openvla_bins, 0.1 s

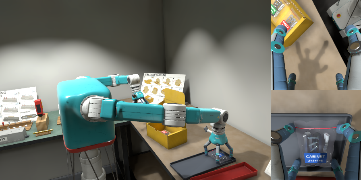R 416 328 1068, 9 96 26, 92 2 -40, 94, tips 0 -55 124, 53 0 123, 0 53 123, -54 0 123. L 40 136 1417, 25 97 -4, -85 19 -49, 126, tips 0 73 123, 73 0 123, 0 -73 123, -73 0 123. Base. Camera 1461, -8 -96 -26

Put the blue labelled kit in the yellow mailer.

127 123 127 128 128 128 143 128 129 128 126 128 126 128 126 127 130 128 127 128 128 128 128 128 128 255 128 128 128 128 128 128 128 128 128 128 128 128 128 128 128
